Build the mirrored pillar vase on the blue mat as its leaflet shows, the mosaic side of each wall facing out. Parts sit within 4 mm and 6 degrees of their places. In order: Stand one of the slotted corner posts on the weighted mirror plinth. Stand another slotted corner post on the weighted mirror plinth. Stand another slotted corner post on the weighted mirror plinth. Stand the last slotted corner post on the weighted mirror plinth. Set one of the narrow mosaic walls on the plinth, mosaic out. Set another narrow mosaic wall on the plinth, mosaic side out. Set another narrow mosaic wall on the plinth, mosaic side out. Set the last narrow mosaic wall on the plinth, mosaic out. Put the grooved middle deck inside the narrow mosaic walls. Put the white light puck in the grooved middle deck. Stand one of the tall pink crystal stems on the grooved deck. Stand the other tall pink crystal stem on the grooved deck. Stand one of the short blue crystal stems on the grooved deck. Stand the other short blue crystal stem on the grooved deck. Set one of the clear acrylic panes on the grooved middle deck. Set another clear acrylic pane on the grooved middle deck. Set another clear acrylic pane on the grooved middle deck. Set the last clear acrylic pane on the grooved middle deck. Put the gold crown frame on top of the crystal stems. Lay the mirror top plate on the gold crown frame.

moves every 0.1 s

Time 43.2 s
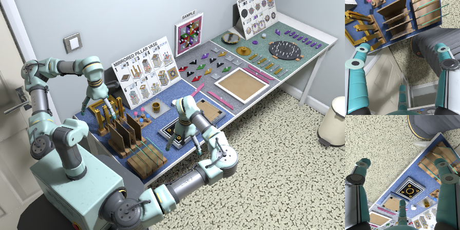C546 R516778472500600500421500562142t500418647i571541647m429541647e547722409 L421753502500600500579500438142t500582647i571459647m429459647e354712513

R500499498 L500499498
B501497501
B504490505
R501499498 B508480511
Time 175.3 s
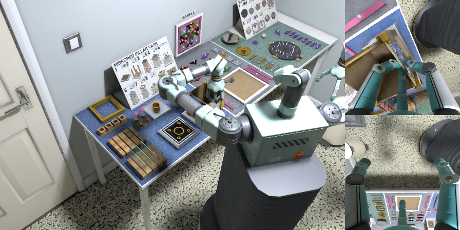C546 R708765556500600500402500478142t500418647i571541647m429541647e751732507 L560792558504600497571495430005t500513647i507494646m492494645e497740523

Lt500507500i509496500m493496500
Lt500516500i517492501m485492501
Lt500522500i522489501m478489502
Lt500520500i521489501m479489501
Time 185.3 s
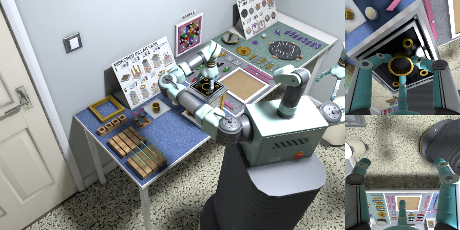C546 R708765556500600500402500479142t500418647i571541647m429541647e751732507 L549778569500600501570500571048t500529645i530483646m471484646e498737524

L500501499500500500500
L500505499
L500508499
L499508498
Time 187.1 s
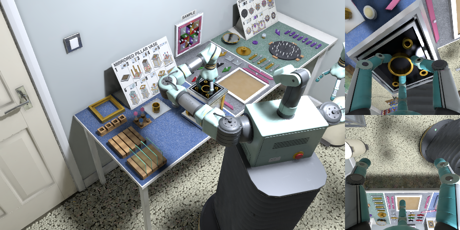C546 R708765556500600500402500478142t500418647i571541647m429541647e751732507 L549782569500600500570500571048t500528645i530482646m472483646e498740524

L499502499501501501500
L499506499
L500507499
L500506499
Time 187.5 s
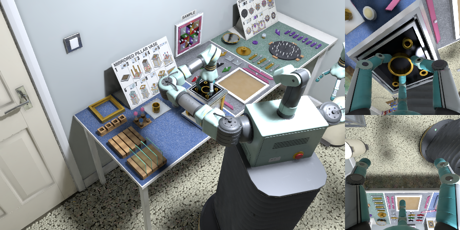C546 R708765556500600500402500478142t500418647i571541647m429541647e751732507 L549784570499600501571500571048t500528645i530482646m472483646e498741524

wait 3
L499499498t500483494i473513489m526512489
Lt500494498i490505497m510504497
Lt500501500i501500500m499500500
Lt500502500i502499500m498499500
Lt500503500i502499500m498498500
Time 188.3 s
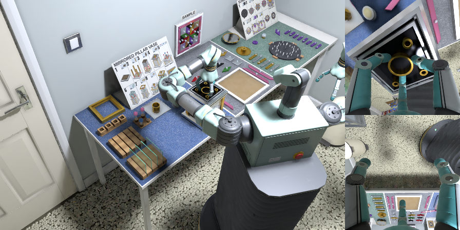C546 R708765556500600500402500478142t500418647i571541647m429541647e751732507 L549784569499600501571500571053t500531646i533481647m469482646e498741524

L499500499t500504500i503498500m497498500
Lt500507500i503498500m496498500
Li502499500m498499501
Li499500500m498499501
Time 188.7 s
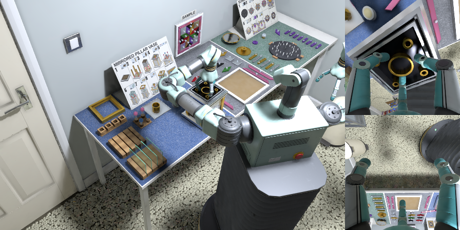C546 R708765556500600500402500478142t500418647i571541647m429541647e751732507 L549784570499600501571500571062t500538646i535480647m467481646e498741524

Lt500502501
L499498499i499501500
L499489499
L496479500m498499500
L483473507m499500500
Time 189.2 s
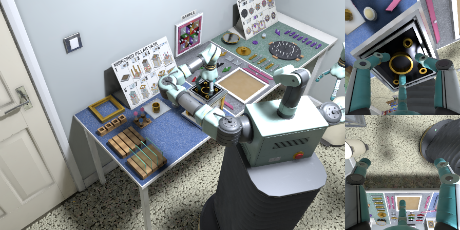C546 R708765556500600500402500478142t500418647i571541647m429541647e751732507 L549781570499600501571500571063t500539647i534480647m466480647e498740524

L467474516
L451482524
L441490529
L436495532500499499500
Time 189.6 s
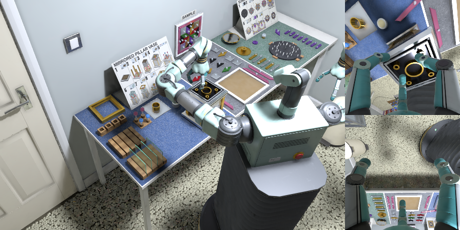C546 R708765556500600500402500479142t500418647i571541647m429541647e751732507 L535776577499600501571500571063t500539647i534480647m466480647e495734521

L435499533m501500500e497494497
L437508531e500501500
L442520529
L452537522
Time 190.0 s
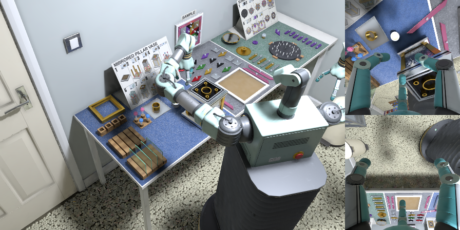C546 R708765556500600500402500478142t500418647i571541647m429541647e751732507 L517779587500600501570499571063t500539647i534480647m466480647e494733520

L464552517
L474563512
L482568508
L488568505
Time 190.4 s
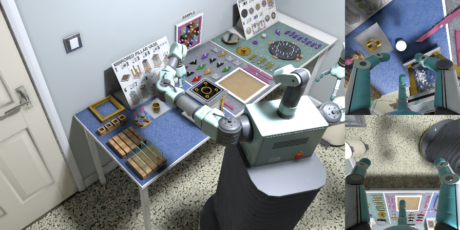C546 R708765556500600500402500478142t500418647i571541647m429541647e751732507 L508798591500600500570500571062t500539647i534480647m466480647e495742521

L493565502
L496556500500499500500
L498544499
L499527499
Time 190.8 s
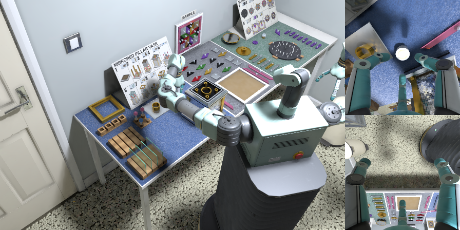C546 R708765556500600500402500478142t500418647i571541647m429541647e751732507 L507815592500600500570500572062t500539647i534480647m466480647e497752521

Le505513501
hold
hold
hold
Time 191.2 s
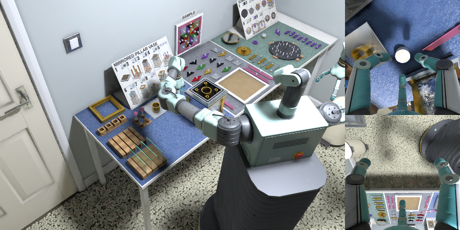C546 R708765556500600500402500479142t500418647i571541647m429541647e751733507 L507817592500600500570500572062t500539647i534480647m466480647e498755521

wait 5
L500507498t500497499i497502499m503502499
L501516498t500493498i491505498m508505498
L501524498t500497499i497502499m503502499
L501527498t500501501i501499501m499500501
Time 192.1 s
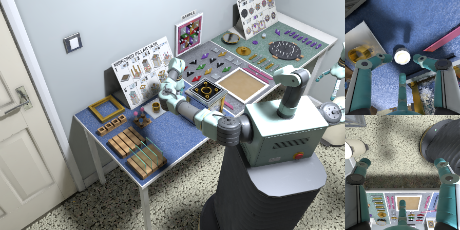C546 R708765556500600500402500478142t500418647i571541647m429541647e751733507 L507821591500600500570500572051t500534645i529484645m471483645e498757521

L500525498t500503501i503498501
L499521498
L499514499m499499500
hold
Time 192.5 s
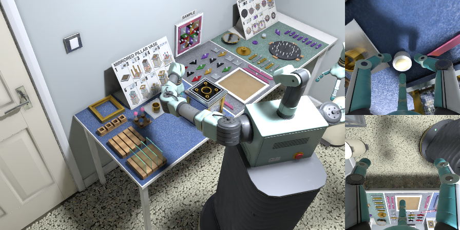C546 R708765556500600500402500478142t500418647i571541647m429541647e751733507 L507828591500600500570500572057t500537646i532482646m468482647e500761521

hold
hold
hold
Lt500496500i497502500m504502500
Lt500495500i496502500m504503500
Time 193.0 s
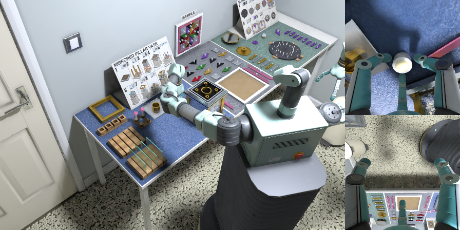C546 R708765556500600500402500478142t500418647i571541647m429541647e751733507 L507829592500600500570500572055t500535646i531482646m470482647e500762521

Li496502500m504503500
Lt500495500i496502500m504503500
Lt500495500i496502500m504502500
Lt500495500i496502500m504502500
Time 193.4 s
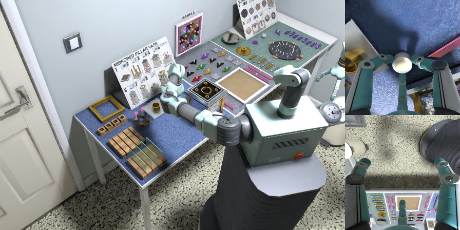C546 R708765556500600500402500478142t500418647i571541647m429541647e751733507 L507829592500600500570500572044t500529646i526485646m474485647e500762521

Lt500495500i496502500m505502500
Lt500498499i497502499m504502499
Lt500492497i489506496m511506496
Lt500486494i482511491m518511491
L500497498t500484494i479512490m521512490
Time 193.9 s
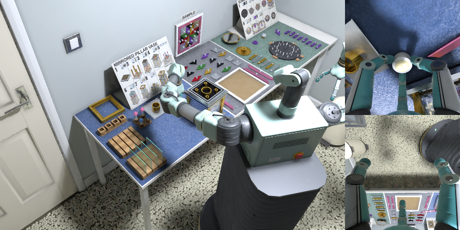C546 R708765556500600500402500478142t500418647i571541647m429541647e751733507 L507829592500600500570500572040t500527646i525486646m476486646e500762521

L500488498
L500476498i481511491
L500459499t500485494
L500445499
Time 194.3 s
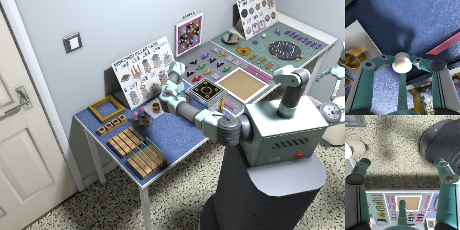C546 R708765556500600500402500478142t500418647i571541647m429541647e751733507 L508824591500600500570500572039t500527646i524486646m476487646e499759521

L500434498
L500429498
L503427496
L506426494e497460501
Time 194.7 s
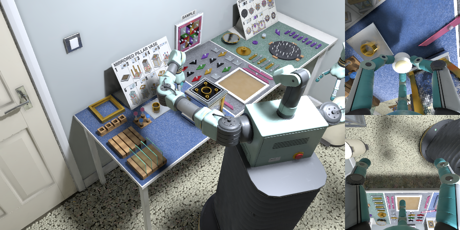C546 R708765556500600500402500478142t500418647i571541647m429541647e751733507 L508804591500600501570500572039t500527646i524486646m476487646e496747521

L512427491
L516428489
L523432485
L530438481
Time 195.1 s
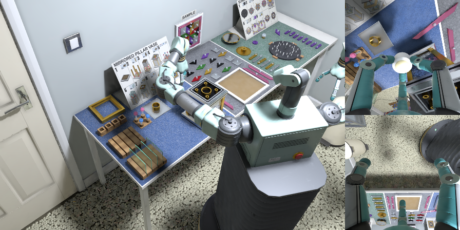C546 R708765556500600500402500479142t500418647i571541647m429541647e751733507 L512783589500600501570500572039t500527646i524486646m476487646e495735521

L541452476
L551468470
L558483466
L561493464e506507507
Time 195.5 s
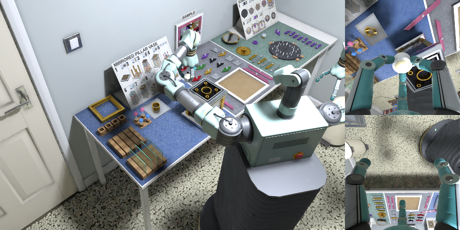C546 R708765556500600500402500478142t500418647i571541647m429541647e751733507 L526770581500600501570500572039t500527646i524486646m476487646e494728520

L561498465
L557502466
L546505473
L533509480
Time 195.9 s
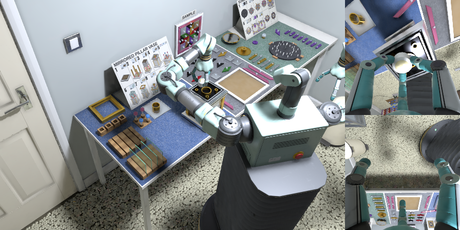C546 R708765556500600500402500478142t500418647i571541647m429541647e751732507 L544771572499600501570500572039t500527646i524486646m476487646e497731523

L519507488
L509505493
hold
hold
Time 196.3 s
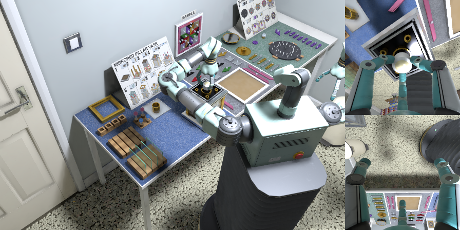C546 R708765556500600500402500478142t500418647i571541647m429541647e751732507 L549773569500600500570500572039t500527646i524486646m476487646e498734524

hold
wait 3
L498504499
L498508499
L498513499
